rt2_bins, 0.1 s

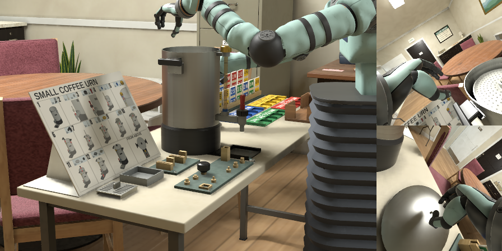R 566 -342 71, 1 2 -100, 99 13 1, 12, tips 14 21 90, 14 55 91, 5 37 62. L 612 40 403, 28 -47 -84, -78 40 -48, 39, tips 12 -13 104, 20 -65 105, 5 -64 106. Base. Camera 311 1824 548, 13 -96 -24, -99 -13 0

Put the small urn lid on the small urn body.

0 128 127 126 127 128 127 220 128 127 129 128 131 129 128 128 128 128 128 128 128 128 128 133 128 128 128 128 128 128 128 128 128 128 128 128
